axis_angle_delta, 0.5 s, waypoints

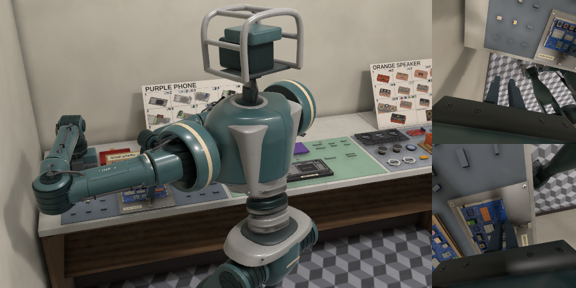R 376 91 27, 1 2 -100, -87 49 0, 8. L 398 332 156, -1 0 -100, -50 -87 0, 18. Base. Camera -716 888 953, 61 -63 -48, -71 -70 1

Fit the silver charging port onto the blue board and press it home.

right position: 0.0 0.0 -0.1; gripper: 2.3
left position: 0.0 0.0 0.0
base: 0.0 0.0 0.0
